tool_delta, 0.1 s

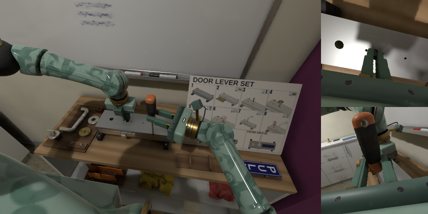R -23 361 338, -92 1 39, 39 -3 92, 27. L -145 484 438, 2 99 16, 99 0 -15, 7. Base. Camera 584, 1 69 72, 100 -1 0

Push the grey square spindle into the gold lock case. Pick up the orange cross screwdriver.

R500500500500500500474 L500500500500500500493 B500500500
